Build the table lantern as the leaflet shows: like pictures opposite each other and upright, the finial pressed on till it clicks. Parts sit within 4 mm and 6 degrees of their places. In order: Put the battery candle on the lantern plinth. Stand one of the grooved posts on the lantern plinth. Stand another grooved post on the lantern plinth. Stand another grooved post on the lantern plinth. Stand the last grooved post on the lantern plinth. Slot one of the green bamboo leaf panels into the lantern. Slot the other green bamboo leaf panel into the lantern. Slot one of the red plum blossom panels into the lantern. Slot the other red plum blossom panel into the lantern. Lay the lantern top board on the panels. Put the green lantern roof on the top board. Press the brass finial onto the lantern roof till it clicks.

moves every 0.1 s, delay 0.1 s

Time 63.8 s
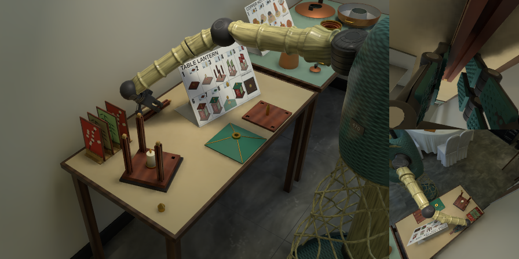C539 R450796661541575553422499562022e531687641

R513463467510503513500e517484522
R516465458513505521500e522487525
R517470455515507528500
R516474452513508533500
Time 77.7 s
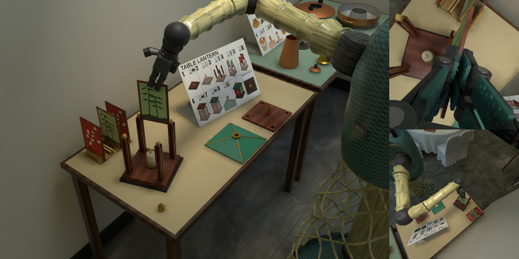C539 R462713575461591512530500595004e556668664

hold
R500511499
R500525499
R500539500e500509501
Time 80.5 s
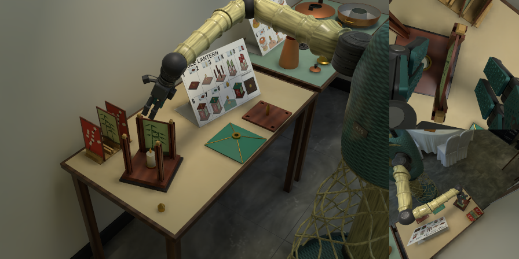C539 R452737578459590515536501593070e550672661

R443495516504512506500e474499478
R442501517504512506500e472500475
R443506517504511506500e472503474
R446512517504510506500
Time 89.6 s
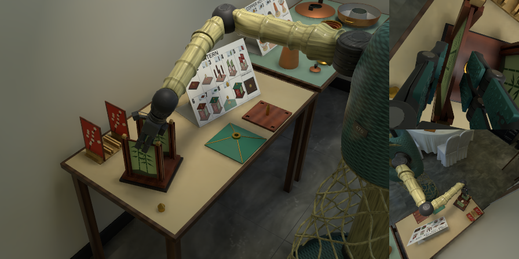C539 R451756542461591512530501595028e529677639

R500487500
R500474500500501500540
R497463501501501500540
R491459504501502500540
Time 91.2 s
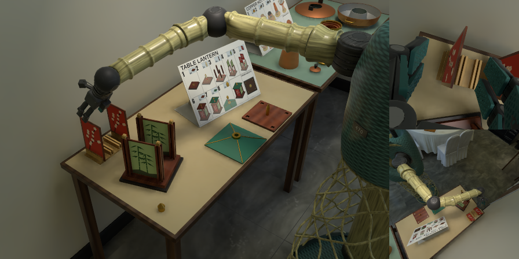C539 R395742573455583535560499580070e518674623

R495511505
hold
hold
hold
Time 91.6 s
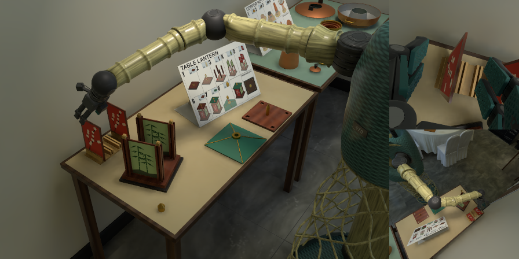C539 R394745575454582535560500580070e517675622

R501505504497500497460
R501512508493500494460
R501515510491500492464
R501516509491500491500
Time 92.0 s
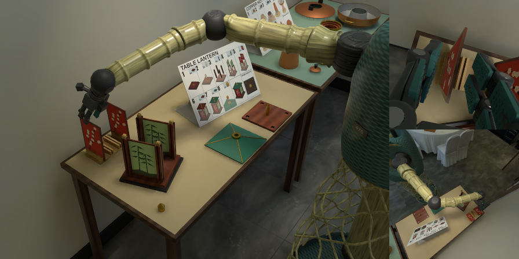C539 R394749578461588528560502580029e518677623

R501518505494500494500
R500520501
R500521499
R501518499
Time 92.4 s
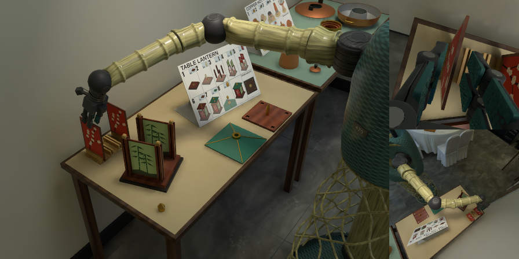C539 R394758579466591523560502580028e517680622

R501510499
hold
hold
R501499499500500500472
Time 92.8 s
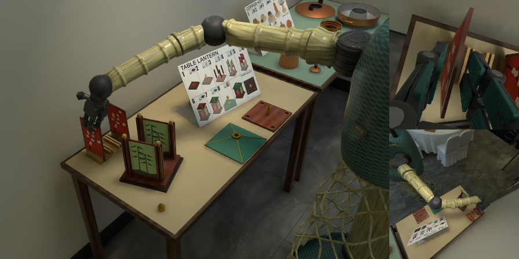C539 R394761579466591523560503580028e517681621

hold
hold
hold
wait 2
R500487500
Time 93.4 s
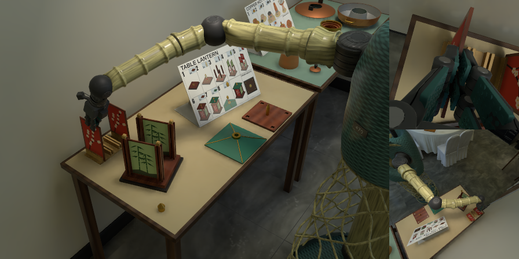C539 R394761579466591523560503580004e517681621

R501474500500499500500e503494506
R504460499500495500500
R507453499500490500500
R512451497500478500500
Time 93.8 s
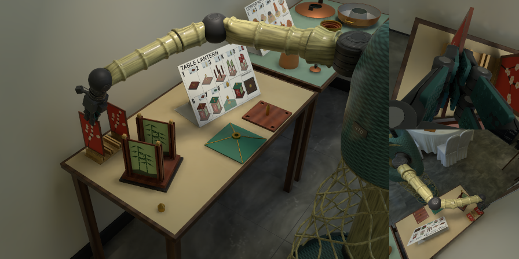C539 R395749579464591521556503583004e520676626

R517455496500467499500
R520458495500462499500
R522460493500460499500
R524462492500459500500e522497528
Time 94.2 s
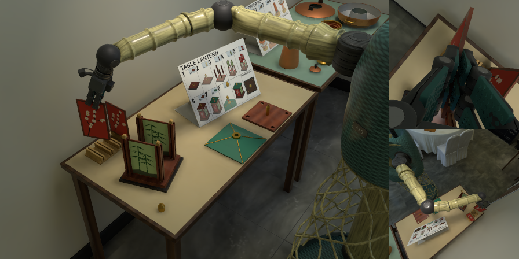C539 R402730577459591503511502599004e530670640

R526462492500459500500
R529464492500459500500
R530465491500459500500
R531466490500459499500
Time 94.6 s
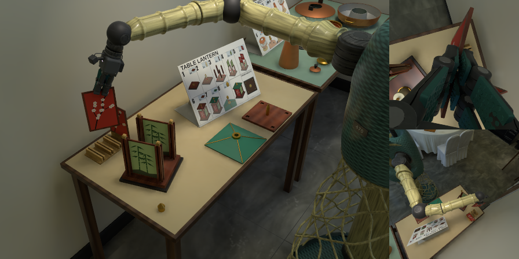C539 R414714574464591480452500587004e538668650

R532468490500460499500
R534469489500462500500
R536472490500465500500
R533480491500476500500
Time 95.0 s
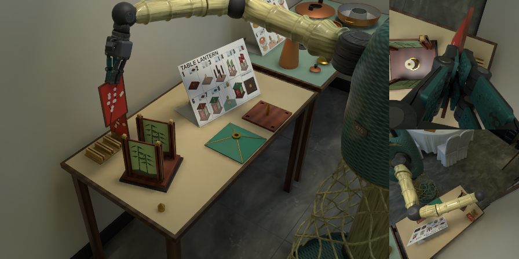C539 R428700570480591464412499547004e542666653

R527491491500487499500e508503507
R517505494
R507514497
R502511499
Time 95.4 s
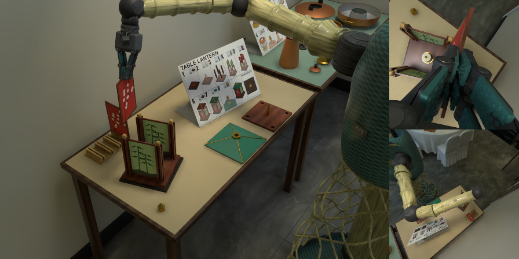C539 R438699568487591461405499531004e544667656

hold
R501499499
hold
hold
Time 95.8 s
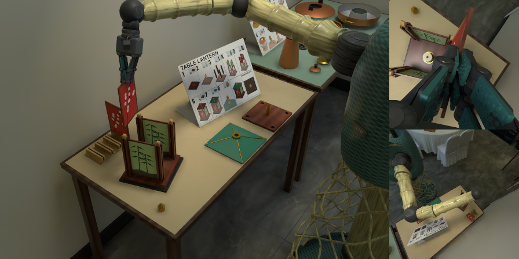C539 R438701568487591461405500531004e544667656

hold
hold
R501499499
hold
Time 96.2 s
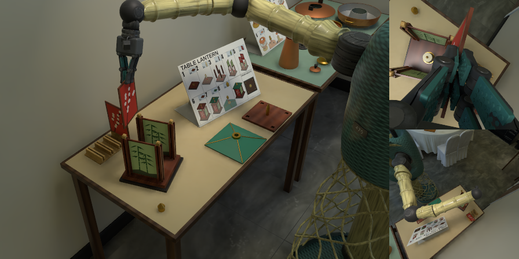C539 R438701568487591461405500531004e544667656

hold
R501505498500499500500
R501511498
R500513499
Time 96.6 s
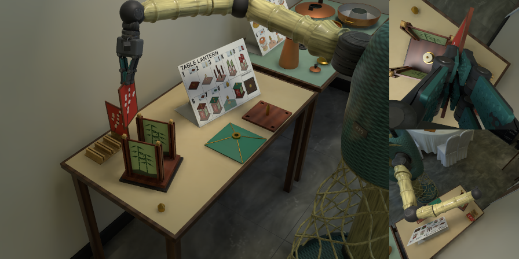C539 R438703567488591461405500530004e544668656

R500513500
R501513500
R501513499501500500500
R501512499
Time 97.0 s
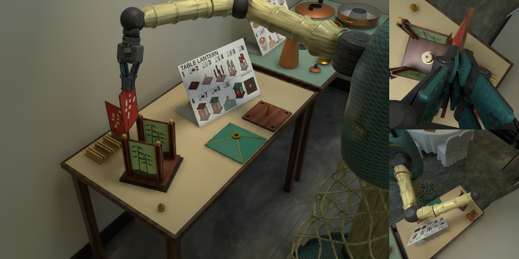C539 R438709567488591461405500530004e545669656

R501510499
R501506500
hold
hold
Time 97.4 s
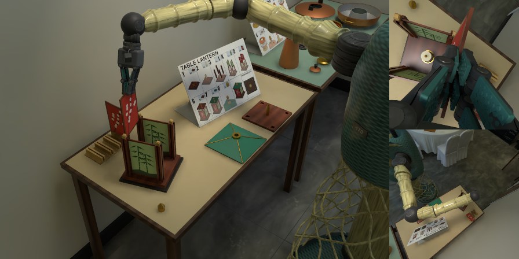C539 R438713568488591462405500530004e545670656

hold
R501510499
R501524499
R500539499
R500548500
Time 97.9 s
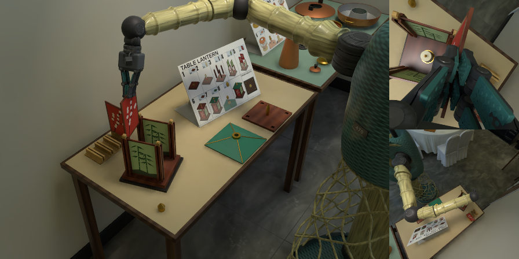C539 R438720567488592462405500530004e545671656

R501551500e500513499
R502552500e498514498
R501549500e498511498
R501543500e497510497
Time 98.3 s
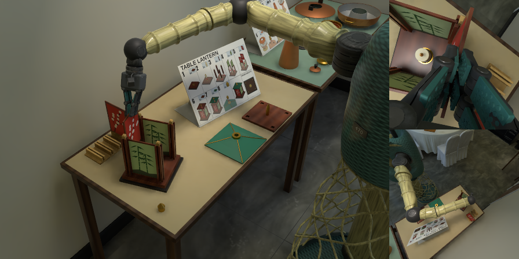C539 R438742567488591461405500530004e544676656

R501532500
R501521500
R501509500
hold
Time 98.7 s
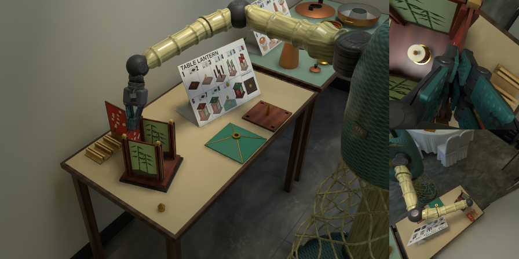C539 R438755567488591461405500530004e544679655

hold
hold
R500501499500500500522
hold
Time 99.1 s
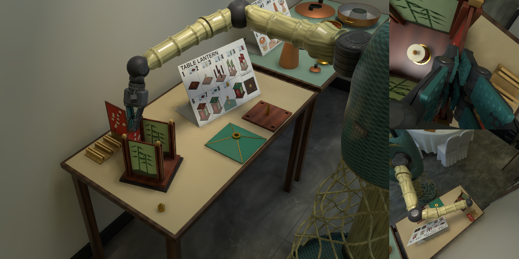C539 R438755568487591461405500530005e544679655

hold
hold
hold
hold
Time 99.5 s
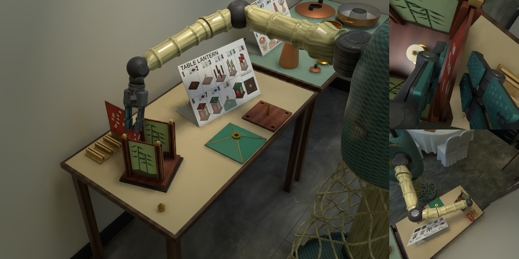C539 R438756567488591461405500530028e544679655

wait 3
R501499500
hold
R501499500
R500499500
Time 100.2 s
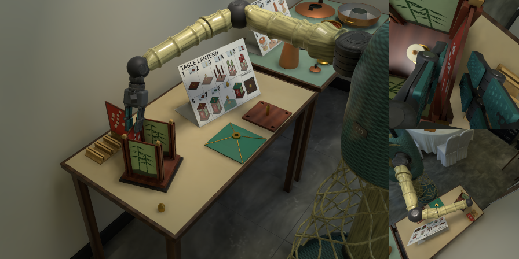C539 R438756568488591461405500530028e544679655

hold
hold
R501486499
R501473500500501500540
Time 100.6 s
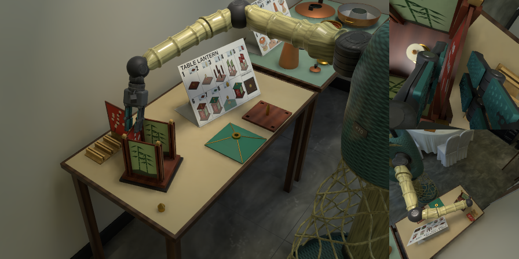C539 R438754568488591461405500530028e544678655

R499463501500506500540
R497460503499513500539
R493465508498524501500
R489475515497533502500
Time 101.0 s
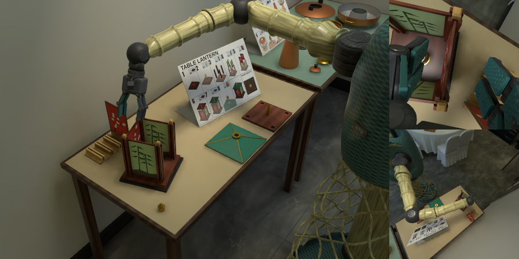C539 R436738570479591463413500549070e548674658

R486483520497538503500
R484490523497540503500
R482495524498541504500
R482500524499541504500
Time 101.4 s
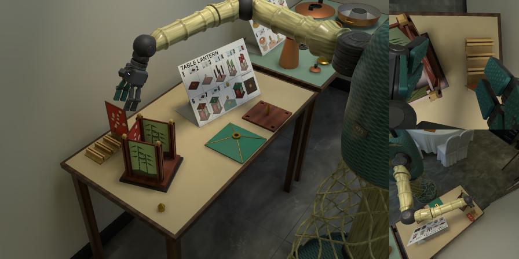C539 R429733580457588479455500590070e551673662

R483503524499540504500
R483505524500540505500
R484508524501540505500
R485510524502539504500
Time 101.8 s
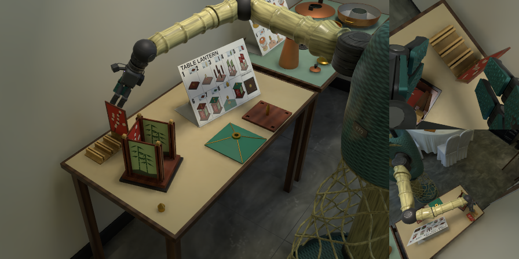C539 R422735591447585507514501599070e548673659

R486513523503537504500
R487515522503533503500
R490517518502522502500
R493516514502511501500
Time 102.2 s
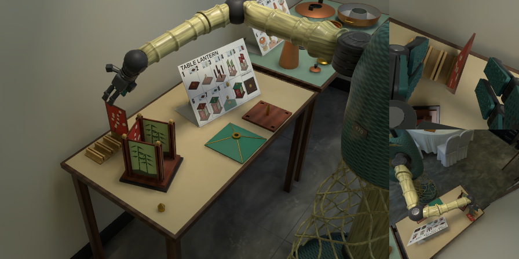C539 R415743602454582533558500581070e539674651

R497510509
R500503502501501500500
hold
hold
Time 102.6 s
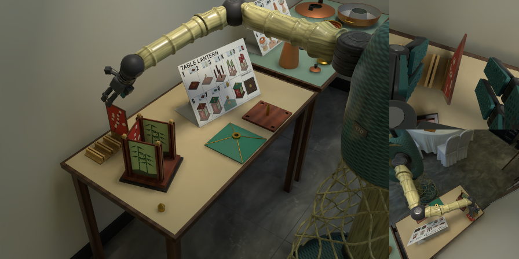C539 R415745603454582535560500580070e538674650

hold
hold
R501505503497500496460e501512500
R501512506495501492460
